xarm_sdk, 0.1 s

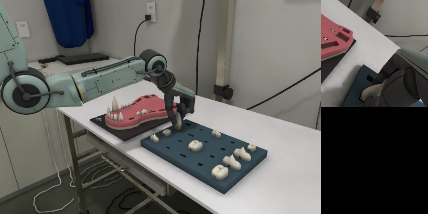R 619 4 827, 0 0 -100, 99 13 0, 5, tips 20 39 148, 21 72 150, 8 53 85, -13 48 76. Camera 138 -660 1209, 48 79 -38, 85 -53 -3
arm.set_servo_cartesian([618.8, 3.9, 827.0, 179.8, 0.0, 97.5])
arm.set_gripper_position(35)
arm.move_thumb(19.6, 38.6, 148.4)
arm.move_index(21.1, 72.3, 150.2)
arm.move_middle(8.4, 52.6, 84.8)
arm.move_ring(-13.2, 48.3, 75.6)

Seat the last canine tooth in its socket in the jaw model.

arm.set_servo_cartesian([614.5, 9.1, 866.9, 179.8, 0.0, 100.0])
arm.set_gripper_position(0)
arm.move_thumb(20.5, 48.2, 145.8)
arm.move_index(23.1, 62.2, 147.1)
arm.move_middle(8.4, 52.6, 80.8)
arm.move_ring(-13.2, 48.3, 73.4)
